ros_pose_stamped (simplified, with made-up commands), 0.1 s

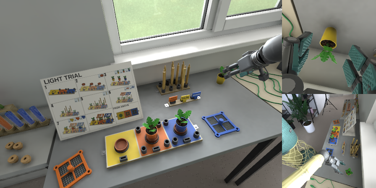R 662 -492 113, 50 -35 -79, 57 82 0, 69. Base. Camera 491 210 517, 61 -44 -66, -64 -77 -8
pose: {position: {x: 0.6622, y: -0.4922, z: 0.1131}, orientation: {x: 0.281, y: 0.903, z: -0.097, w: 0.310}}
gripper: {position: 0.0689}
base: {forward: 0.0000, left: 0.0000, turn_left: 0.000}

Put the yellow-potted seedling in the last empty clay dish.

pose: {position: {x: 0.6709, y: -0.4964, z: 0.1016}, orientation: {x: 0.282, y: 0.903, z: -0.098, w: 0.310}}
gripper: {position: 0.0690}
